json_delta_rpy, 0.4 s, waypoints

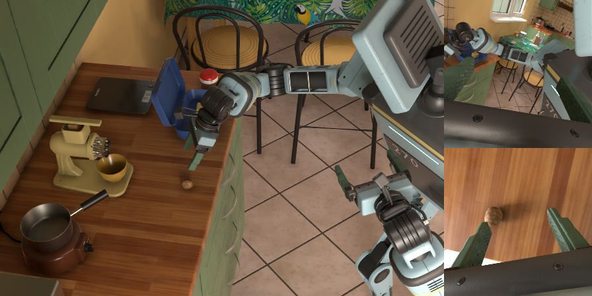R 547 -474 77, 41 -16 -90, -38 -93 -1, 75. L 407 70 408, -35 -93 -7, -93 34 11, 110. Camera 1207 772 1484, -38 -61 -70, -82 56 -4

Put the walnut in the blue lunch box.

{"right": {"position": {"x": 31.9, "y": 36.2, "z": -24.9}, "rotation": {"roll": 0.0, "pitch": 0.1, "yaw": 2.5}}, "left": {"position": {"x": -0.5, "y": 0.2, "z": 0.2}}}
